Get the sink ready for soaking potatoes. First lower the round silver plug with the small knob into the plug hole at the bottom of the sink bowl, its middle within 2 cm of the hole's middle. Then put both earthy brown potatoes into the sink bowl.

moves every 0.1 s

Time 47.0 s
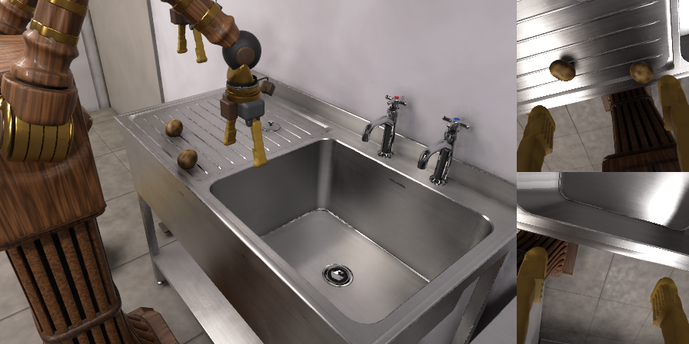C532 R493603434500600500559500419100e433498416 L454578528500600500559500419100e378506509

R498500499 L497500499
R498501499 L498500499
R499506499e514516510 L498506499e517522510
R499514499e514524510 L498514499e517530509
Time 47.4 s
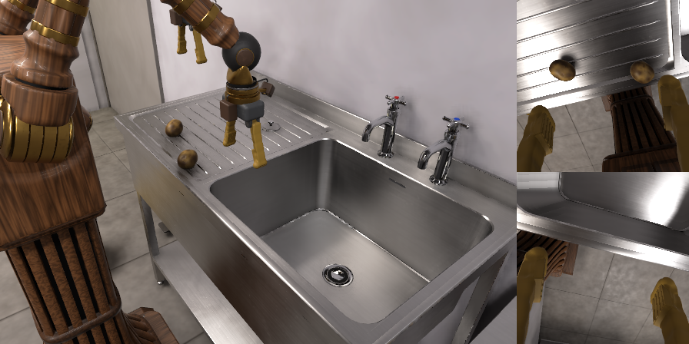C532 R493604434500600500559500419100e433499416 L454579528500600500559500419100e378506509

R499522499e514532509 L498523499e517538509
R499529499e516537510 L498530499e517543509
R499533499e517539510 L498533499e517544510
R498532499e516539510 L498532499e517544510
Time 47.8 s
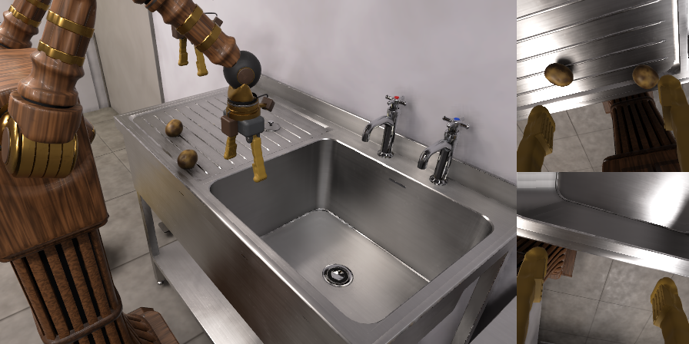C532 R493613434500600500559500419100e433507416 L454589528500600500559500419100e378514509

R498530499e515538510 L498529499e516543510
R498527498e513537509 L498527498e516543509
R499527498e513537509 L498527498e515543509
R499527498e513537509 L498527499e515543509
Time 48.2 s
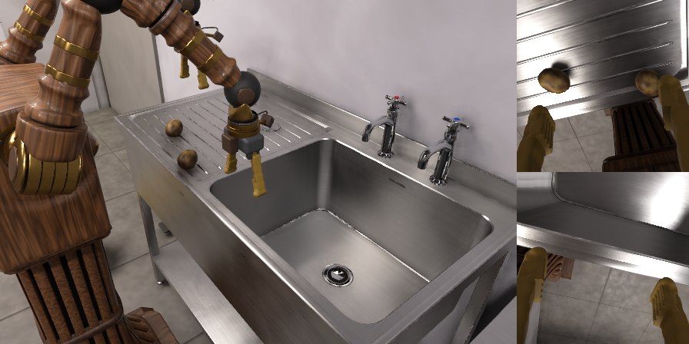C532 R493622434500600500559500419100e434516417 L454597528500600500559500419100e378524509

R499527499e513537509 L498528499e515543509
R499528499e513537509 L498528499e515543509
R499527499e513537509 L498527499e515543509
R499526499e512537509 L498527499e515543509
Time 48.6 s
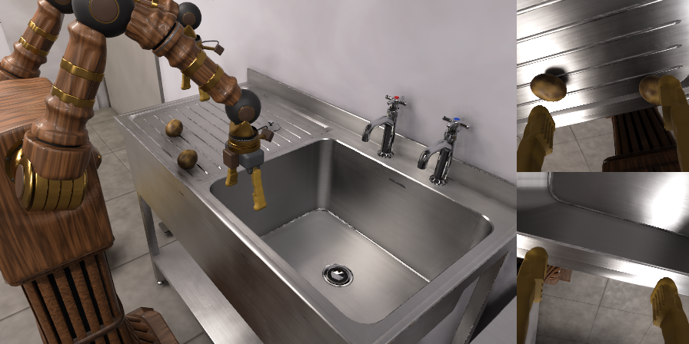C532 R493632434500600500559500419100e434525417 L454607528500600500559500419100e379533509

R499525499e511536509 L498525499e515542508
R498520499e509535508 L498521499e514541508
R498513499e509527508 L498513499e514533508
R499506499
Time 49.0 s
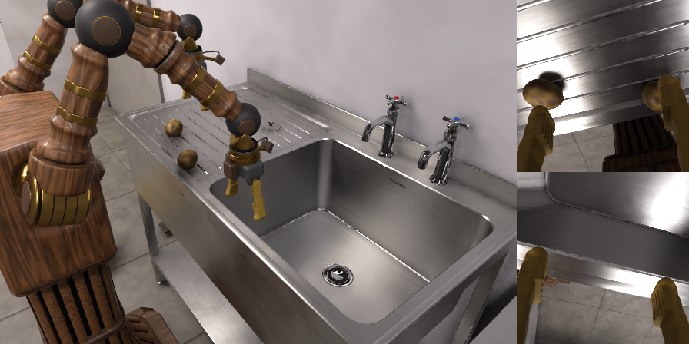C532 R493638434500600500559500419100e433533416 L454614528500600500559500419100e378541509

hold
hold
L499501500500500499496
L506504504502502496500
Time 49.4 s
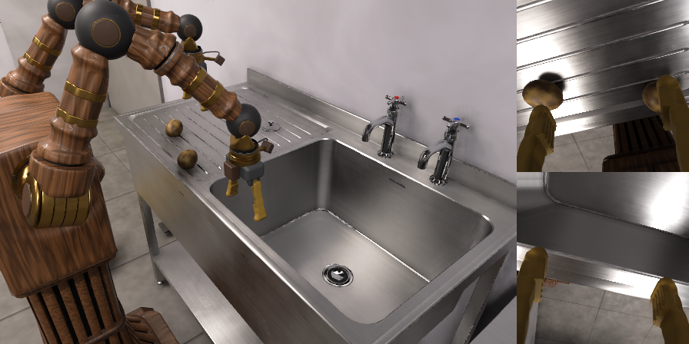C532 R493638434500600500559500419100e433534416 L454614528500600500559500419096e378542509

L514507509503505492491
L524511516505508488500
L530513520506509484493
L534515523507510482500
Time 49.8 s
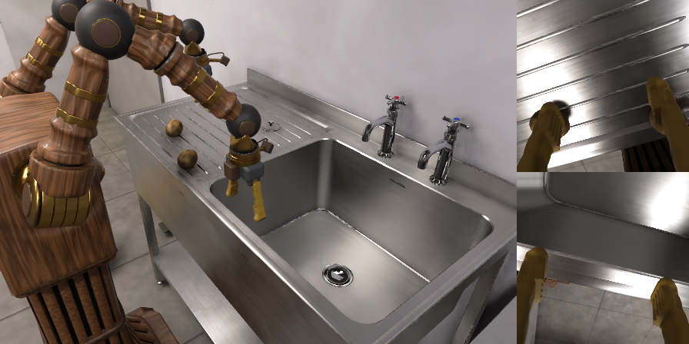C532 R493638434500600500559500419100e433534416 L462617533513599504552497415082e380544511

L536516524507511480494
L538516525508512479500
L539517526508512479494
L539517525508512479500
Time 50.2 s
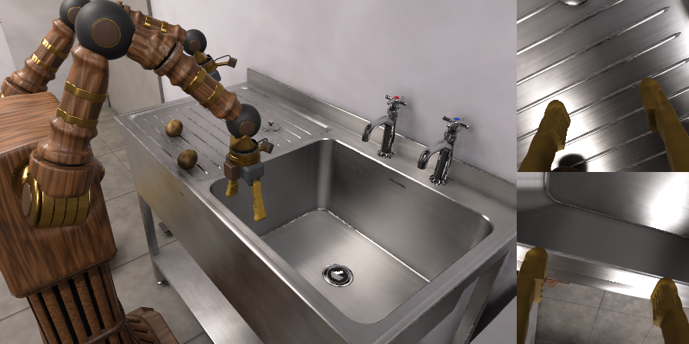C532 R493638434500600500559500419100e433534416 L473622540532594508542494409070e382547516

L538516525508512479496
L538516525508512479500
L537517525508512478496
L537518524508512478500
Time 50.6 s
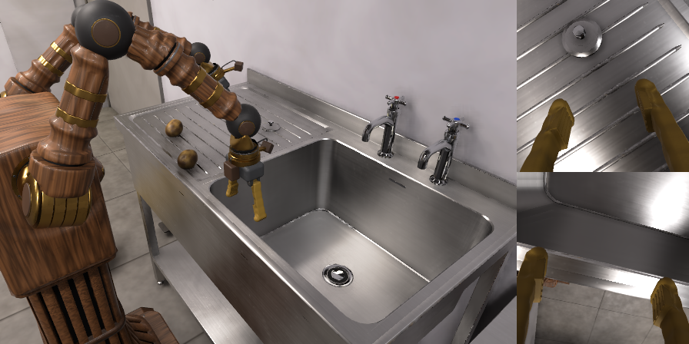C532 R493638434500600500559500419100e433534416 L486627548553584510528494404062e384553524

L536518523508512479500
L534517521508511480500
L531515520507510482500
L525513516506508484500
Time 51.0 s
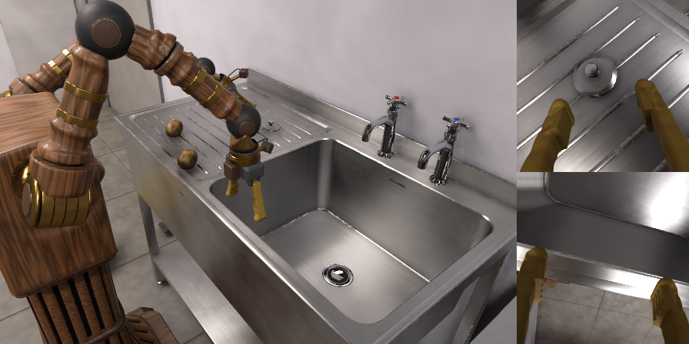C532 R493638434500600500559500419100e433534416 L498633555570571508514497401062e387563533

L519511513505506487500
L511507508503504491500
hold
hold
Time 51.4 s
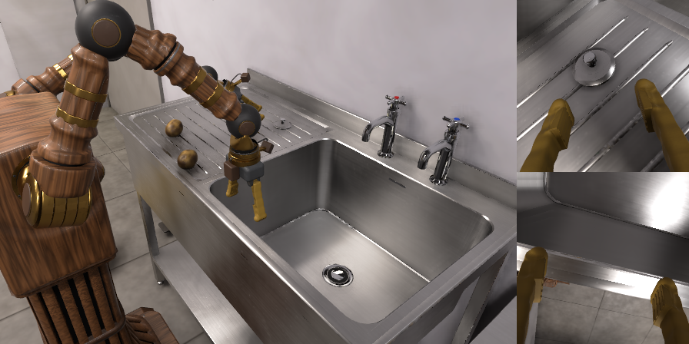C532 R493638434500600500559500419100e433534416 L503637560578562507509500400062e388571539

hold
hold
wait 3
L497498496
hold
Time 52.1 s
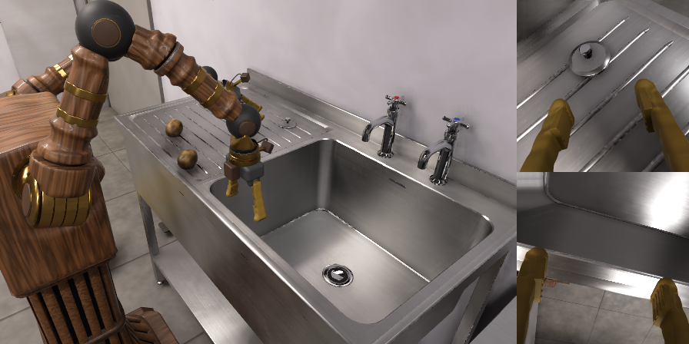C532 R493639434500600500559500419100e433534416 L503636559579562506508500400062e388571540

hold
L498498497
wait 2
L500498498497498498500
L502497498493496496503
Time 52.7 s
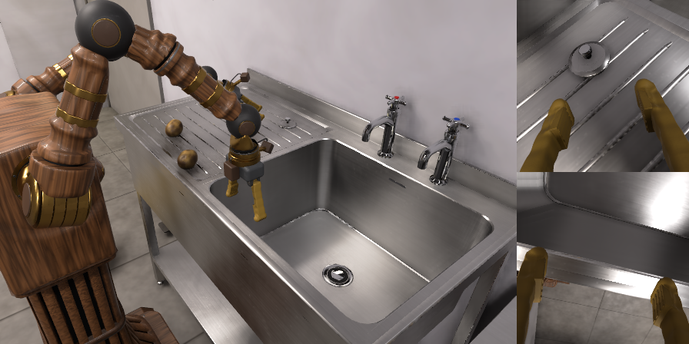C532 R493638434500600500559500419100e433534416 L503636559579561506509498400062e388571540

L505496499488492493500
L507495499485490491504
L508495499483489490500
L508495499482489490503
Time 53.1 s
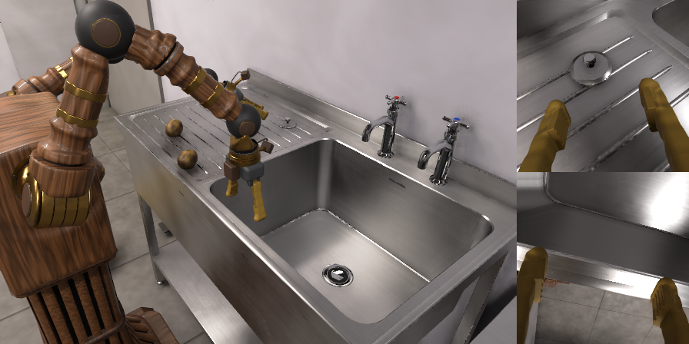C532 R493638434500600500559500419100e433534416 L506635560583555505519481404071e388574541

L508495499481488489500
L508494499481488489503
L507495499481488489500
L507494499481488489503
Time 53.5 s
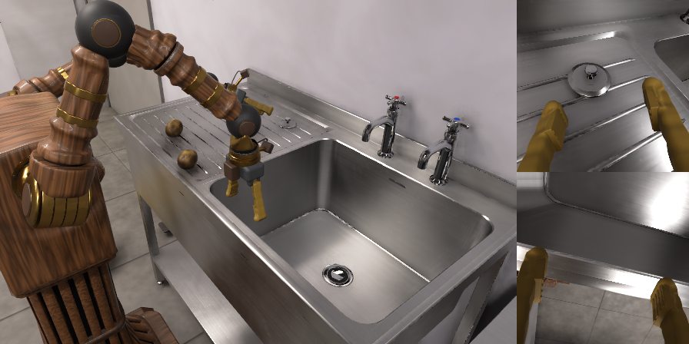C532 R493638434500600500559500419100e433534416 L509634560588546506528459413077e388577544

L507495500481488489500
L507494500481488489503
L507495500482488489500
L507495500482488489500
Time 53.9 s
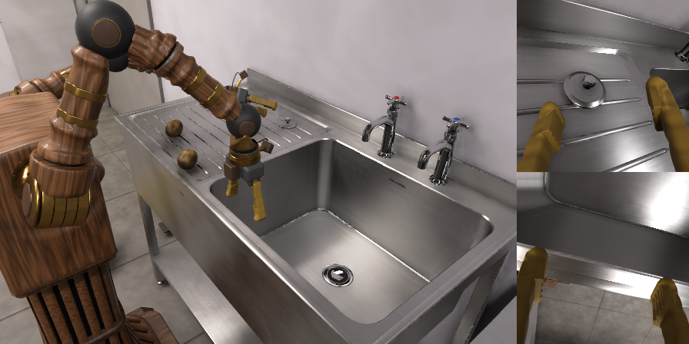C532 R493638434500600500559500419100e433534416 L512633561592538510533439428081e389581545

L507495500481488489500
L507495500481488490506
L507495501481488490500
L506495500481488490500
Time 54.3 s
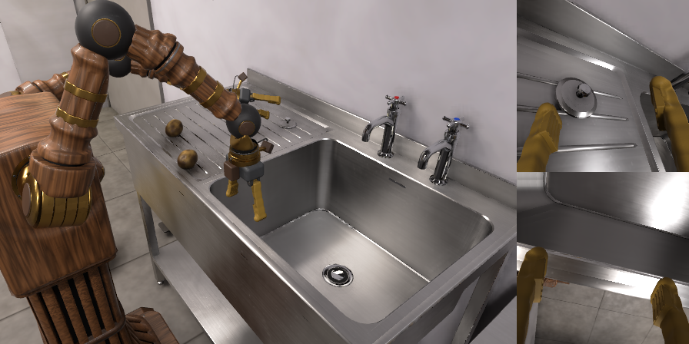C532 R493638434500600500559500419100e433534416 L515632562594530515533422447087e390586546

L506495501481488489500
L506495501481488489506
L506496501481487489500
L506496501482487489503
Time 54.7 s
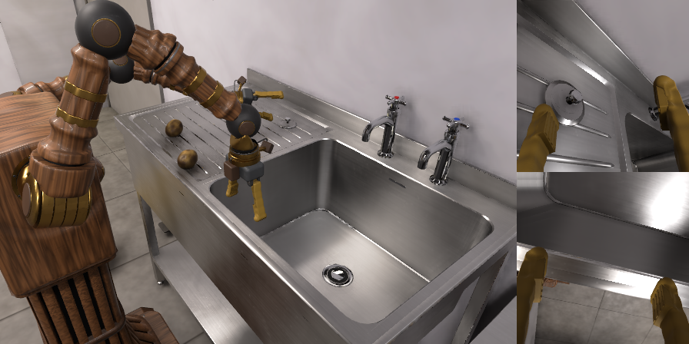C532 R493638434500600500559500419100e433534416 L518631562595523522529409470095e391591546

L506496501482487489500
L506496501482488490503
L506497501482489490500
L505497501484490491500
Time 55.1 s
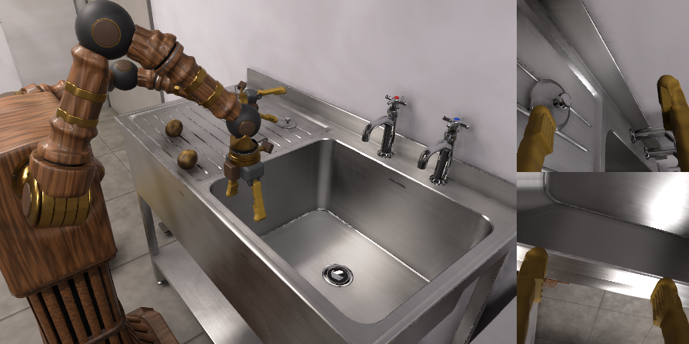C532 R493638434500600500559500419100e433534416 L521630563594518530521403492099e394595544

L503498500486491492500
L501498501489492494500
L499498500493495496500
hold
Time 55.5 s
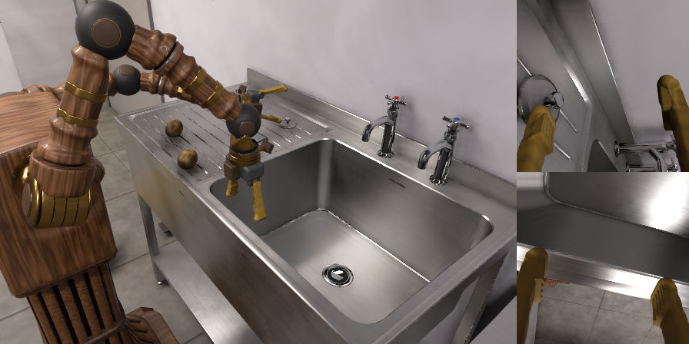C532 R493638434500600500559500419100e433534416 L523629564592516536515401505099e396599542

hold
hold
L500503500501500499500
L503506502501500498500
L505509502501500497500
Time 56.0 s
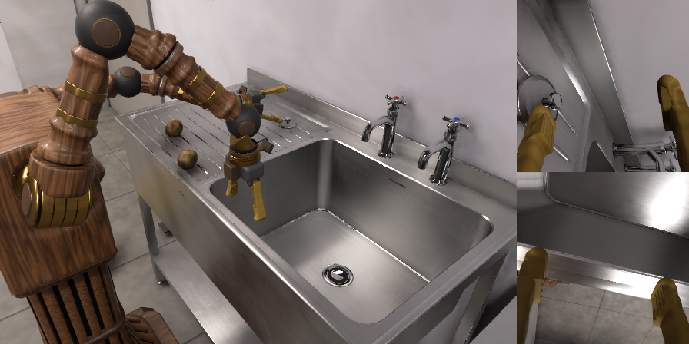C532 R493638434500600500559500419100e433534416 L524630564592515536514401505099e397601541

L503509503
L500509500
L497507499501500499500
L493505496
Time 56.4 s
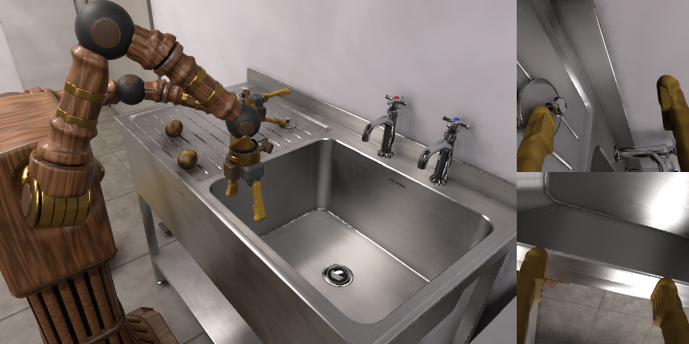C532 R493638433500600500559500419100e433534416 L526632565592513536512401505098e399605539

L490505493
L487505489
L482504484500500501503
L479505482
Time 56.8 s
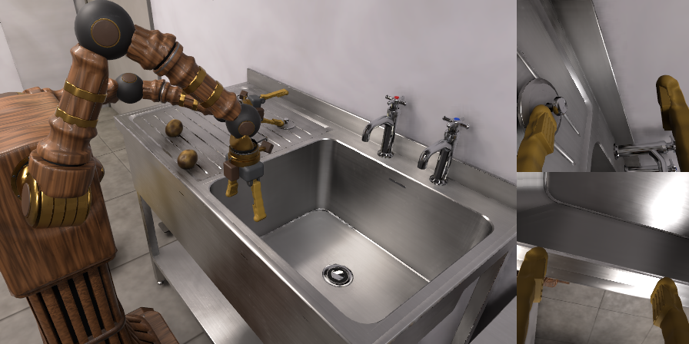C532 R493638433500600500559500419100e433534416 L524632563592511536510401504098e397604541

L480505481
L481505481
L483505482
L488505487
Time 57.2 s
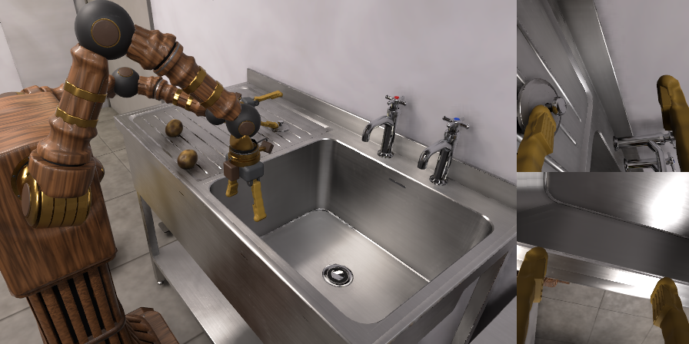C532 R493638434500600500559500419100e433534416 L519632558592511537510401503098e394601546

hold
hold
hold
hold
L492505491
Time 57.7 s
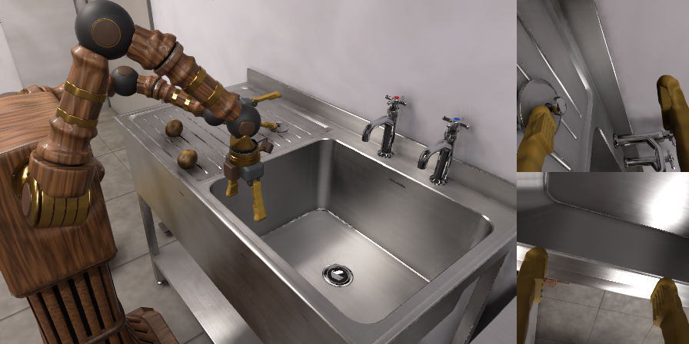C532 R493638434500600500559500419100e433534416 L518632557592511537510401503098e393601546

L488505486498502502500
L483505480498503503500
L480506478498503503500
L477506472498503504500
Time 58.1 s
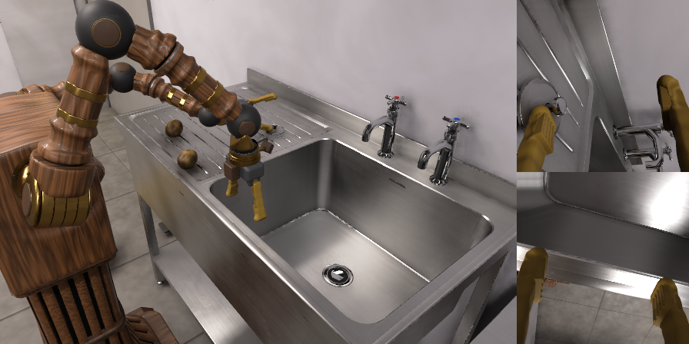C532 R493639434500600500559500419100e433534416 L513632553593512535511401504098e391599548

L474505468498504504500
L473505467498504504500
L473505467499504504500
L474505468499503504500
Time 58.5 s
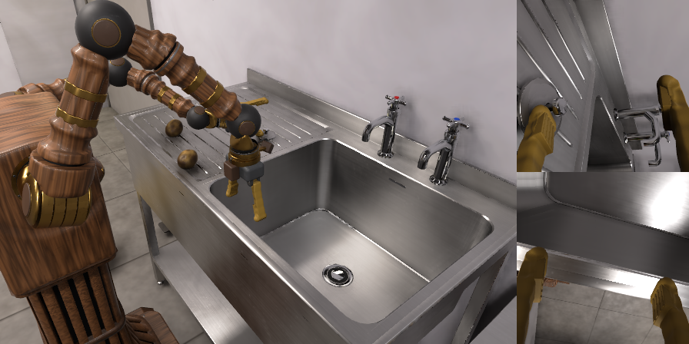C532 R493638434500600500559500419100e433534416 L506632544594515531514401504098e387595551

L476505469499503504500
L479505473498503504500
L482505478
L487505485498502503500
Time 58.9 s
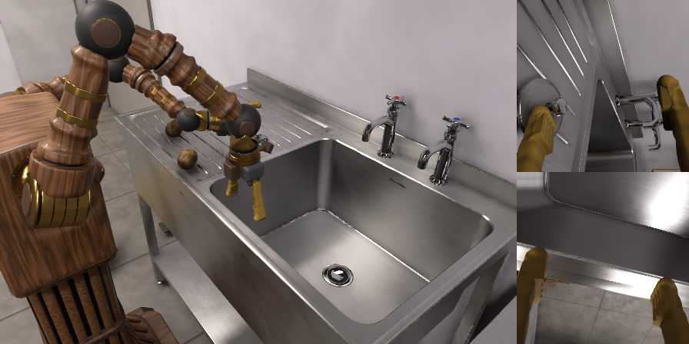C532 R493638434500600500559500419100e433534416 L500632536594517529516401505098e385592553

L491505490
L495505494
hold
hold
R499498506501498499500 L494495495502503504500
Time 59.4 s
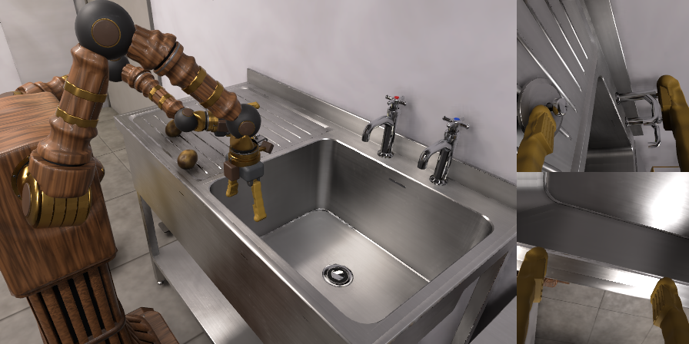C532 R493638434500600500559500419100e433534416 L499632535594517528517402505098e385592553

R500497514502496499496 L491485495504505506500
R501496523503494498500 L487478497508508508500
R501496529504493498496 L485473500510511509500
R501496533505492497500 L481479502512513511500
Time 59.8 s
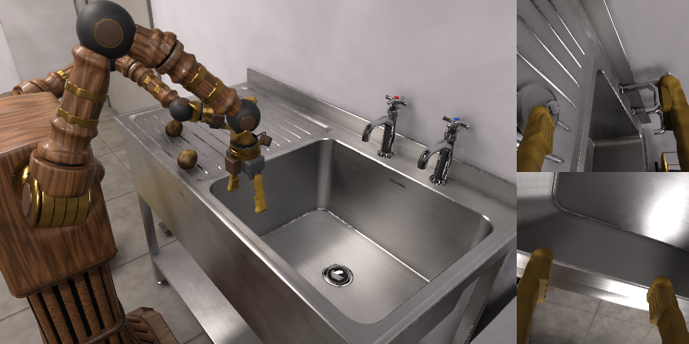C532 R494638441501600503564502423093e433534417 L496627535595523522525403495100e381584554

R501495537506491497497 L479483503514514512500
R502494540506490497500 L477489505515515513500
R502494541507489497496 L477493505515515514500
R502494542507489496500 L477496506515515514500
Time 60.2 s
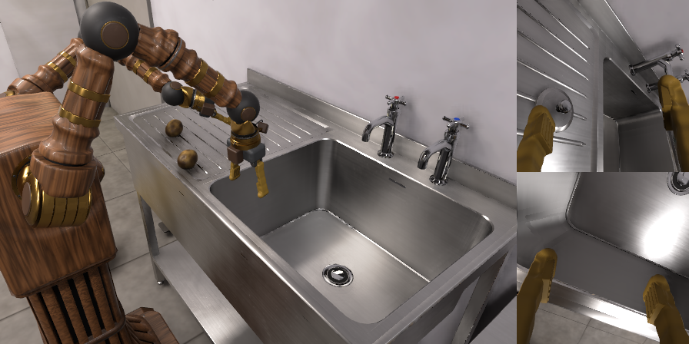C532 R495636454504599510572504431086e434535419 L489623536593534511536410475100e373571554

R501494543507488496497 L476497505515515514500
R501494543507489496500 L476498506515514514500
R502493543507489497497 L474498506514514515500
R502494543507489497500 L473499506513514516500
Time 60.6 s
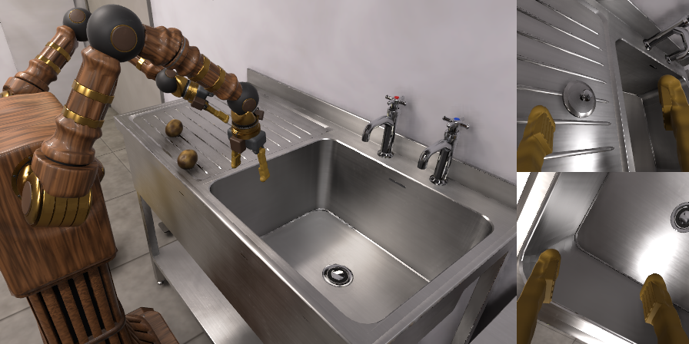C532 R496634467506598517580505441080e435537421 L482623538588547503543422454100e367559550

R502494542507489497496 L472499506513513517500
R501494543507488496500 L470500507513512518500
R501494543507488496497 L468500508512511519500
R502494543507489496500 L466501508511510520500
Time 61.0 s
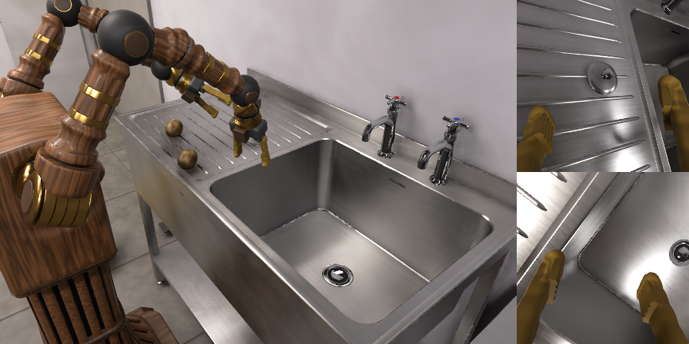C532 R497633481507597525587506452073e438539424 L473623540578562498548438438100e363547538

R502494542507489497497 L464502508510509521497
R501494543507489497500 L462504507508506523500
R501495542507489497497 L460506507507504524500
R501495542507489496500 L459507506505500525500
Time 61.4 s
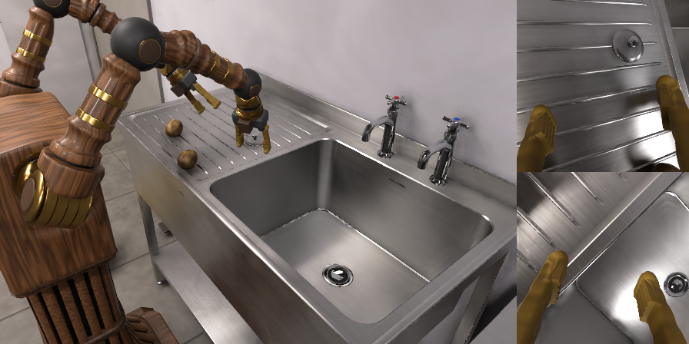C532 R498631495506595532593506463067e442543427 L461624543561579499556456429097e364538523

R501497542507489496500 L458508505503497525497
R501497543507489496500 L459509504501494525500
R502498543507489496495 L460510503499492524500
R501500542507489496500 L462510502498489523500
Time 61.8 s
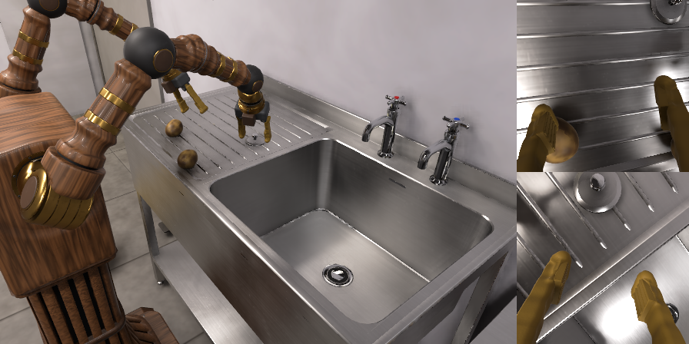C532 R499631509506592539597504475062e446548432 L449627545539592503569473433094e367535509

R501501542507489497500 L464511501497487522497
R500502539507489497500 L466511500496485521500
R500503535506490497500 L468511499495484520500e528517498
R500504531505491497500 L470511498495484518500e524516508
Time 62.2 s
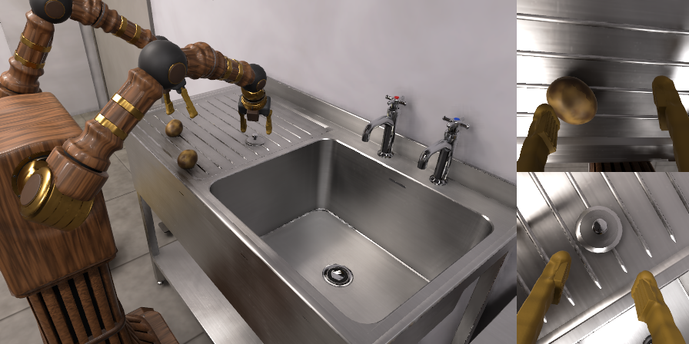C532 R500632522504589545599502487062e450555437 L438630545517599503583488446091e373537501

R499504527505493497500 L473509498496485516500e520515515
R499504522504494498500 L477508498497487513500e518514517
R499504517504495498500 L481506498497490510500e516513517
R499503510 L487504499498494507500e515513515
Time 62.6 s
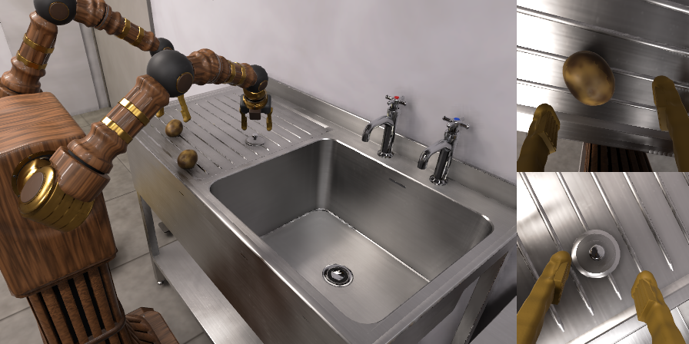C532 R500633529503587549600501494062e452560441 L432633545504600501590497457091e374538502

hold
hold
hold
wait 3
R497498498
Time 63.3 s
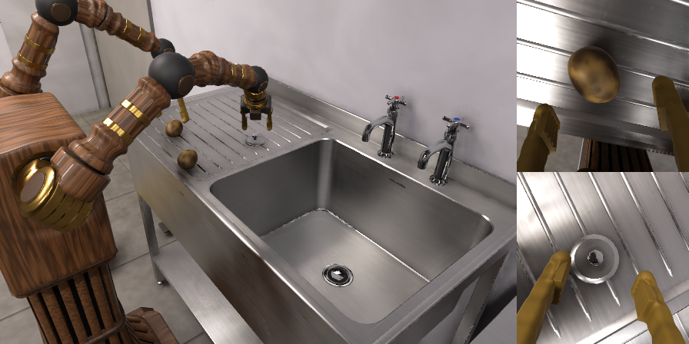C532 R500634530503587550600500495062e453562442 L430634545500600500591500459091e375539503

hold
hold
hold
hold
R497509503500500500492
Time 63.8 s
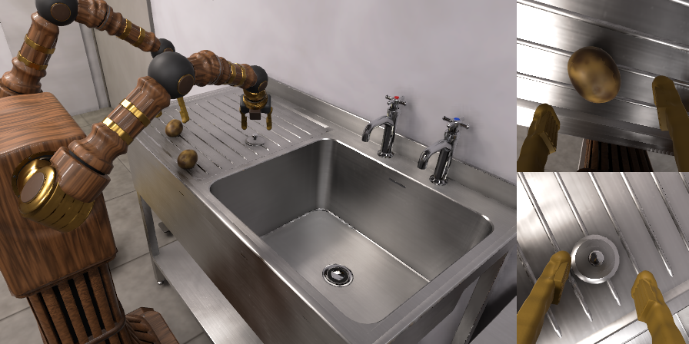C532 R500633530503587550600500495062e452562442 L430634545500600500591500459091e375539503

R495519508500500500486
R494526512
R494527512 L499499499
R495522509
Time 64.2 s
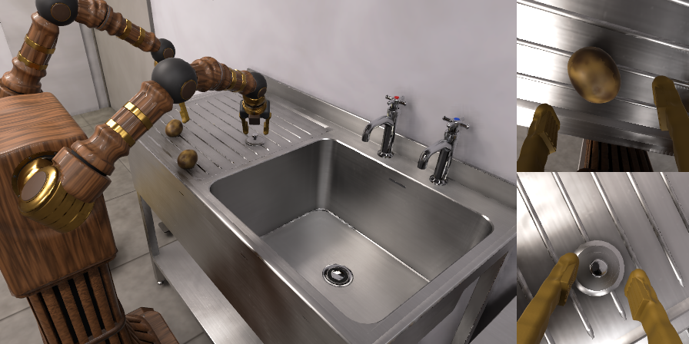C532 R499640534502587549600500495048e453566446 L430634545500600500591500459091e375539503

R496516506
R496510503
R497504501501500500497
hold
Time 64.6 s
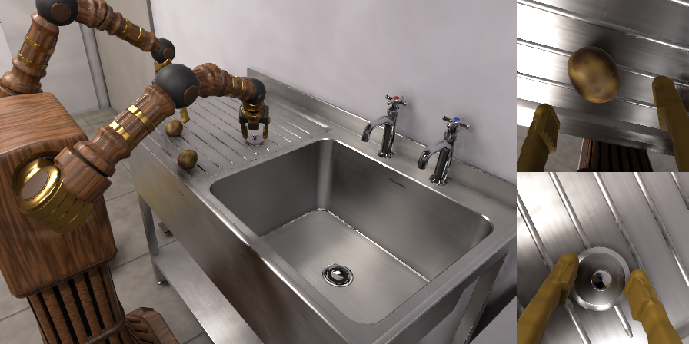C532 R499644536502587550600500495048e453569448 L430633545500600500591500459091e375539503

R498500498500500500460
R498499497500500500460
R498499498500500500460
R498499497500500500474
